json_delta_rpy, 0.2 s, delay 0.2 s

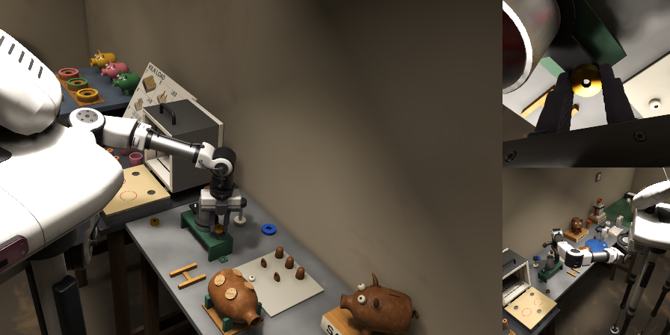R 705 -66 104, 0 0 -100, 64 -77 0, 27. Base. Camera -212 -686 1012, 73 42 -53, 54 -83 8

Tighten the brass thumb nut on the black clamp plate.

{"arm": {"position": {"x": -0.7, "y": -0.3, "z": -0.2}, "rotation": {"roll": -0.2, "pitch": 0.1, "yaw": -23.6}, "grip": 0.00}}
